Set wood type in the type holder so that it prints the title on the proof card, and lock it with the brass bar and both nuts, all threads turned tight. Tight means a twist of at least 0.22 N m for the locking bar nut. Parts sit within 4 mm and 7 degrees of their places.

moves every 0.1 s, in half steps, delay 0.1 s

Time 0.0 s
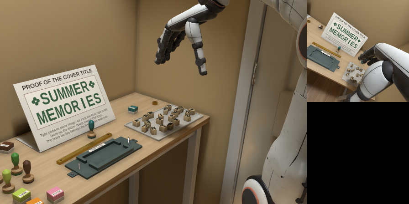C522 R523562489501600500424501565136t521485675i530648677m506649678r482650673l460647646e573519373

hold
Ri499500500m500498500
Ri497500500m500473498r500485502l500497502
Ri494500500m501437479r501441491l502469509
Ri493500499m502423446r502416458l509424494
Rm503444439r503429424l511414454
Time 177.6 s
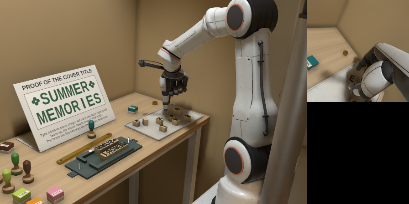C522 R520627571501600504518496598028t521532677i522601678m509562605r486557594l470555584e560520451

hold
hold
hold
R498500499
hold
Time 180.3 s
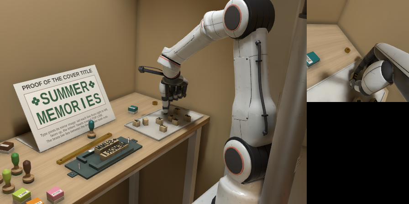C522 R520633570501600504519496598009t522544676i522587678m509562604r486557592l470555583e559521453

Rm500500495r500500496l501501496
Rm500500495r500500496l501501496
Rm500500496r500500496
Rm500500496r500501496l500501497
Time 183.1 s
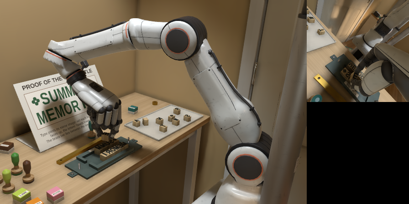C522 R464624486505600500592495462010t522545676i522587678m510563589r486560580l469559572e521535454

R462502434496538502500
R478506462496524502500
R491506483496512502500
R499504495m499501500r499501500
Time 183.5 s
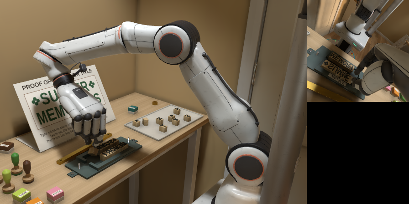C522 R456625474505600498580495441000t522552674i523581676m510563588r486560580l469559572e517538453

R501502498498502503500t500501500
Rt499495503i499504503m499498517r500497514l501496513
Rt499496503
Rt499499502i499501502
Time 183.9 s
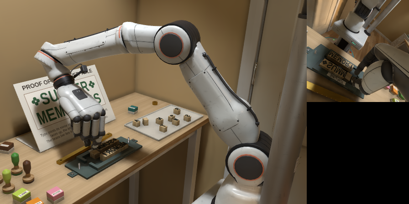C522 R456625473504600497579495439000t522551675i522583678m509561597r486558587l469556579e517538453

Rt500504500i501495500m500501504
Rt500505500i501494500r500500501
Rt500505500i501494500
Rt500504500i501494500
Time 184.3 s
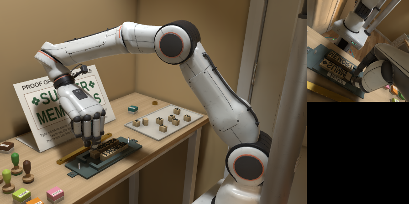C522 R456625473504600497579496439000t521554677i523579679m509562605r486557594l470555585e517538453

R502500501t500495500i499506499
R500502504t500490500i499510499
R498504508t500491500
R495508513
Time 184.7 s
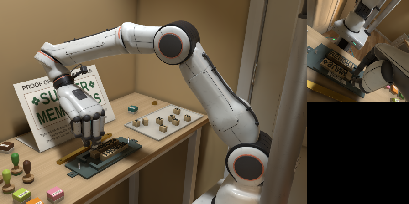C522 R455626474504600497579495439005t521547676i523585678m509562606r486557594l470555585e516539454

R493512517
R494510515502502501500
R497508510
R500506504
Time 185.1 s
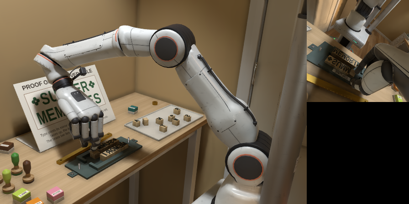C522 R454629477504600498579496439007t522546676i523586678m509562606r486557594l470555585e514541456

R502508501
R503506499
R503502499
Ri499501501
R499502497i499502501
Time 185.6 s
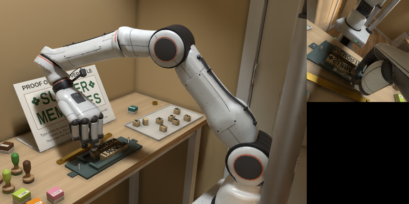C522 R454630477504600498579496439007t522546676i523586677m509562606r486557594l470555585e514541456

R499502495
R495502493
R495502493
R496502491
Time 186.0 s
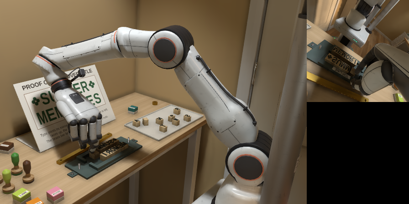C522 R452630476504600498579496439007t522546676i522586678m509562606r486557594l470555585e513541456

R496502491i499502500
R496504491i499503501
R496506491
R495506493
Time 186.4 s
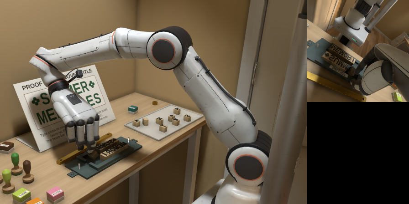C522 R451630474504600498579496439007t522546676i522587678m509562606r486557594l470555585e512542455

R496504491
R494498490i500499499
R494496490
R496496491
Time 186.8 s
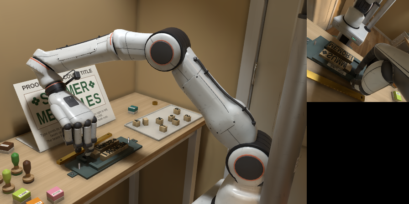C522 R449631472504600498579496439007t522546676i522587678m509562606r486557594l470555585e511543454

R498492492
R501486494
R508478498
R514476499
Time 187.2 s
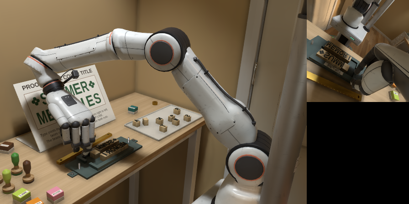C522 R449628471503600498579496439007t522546676i522587678m509562606r486557594l470555585e512542453

R521480500
R522486501
hold
hold
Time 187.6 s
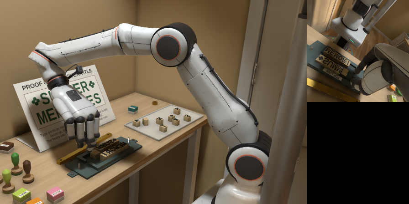C522 R452625471503600498579497439007t522546676i522587678m509562606r486557594l470555585e515539453

hold
R504500505
R506504513
R508510523
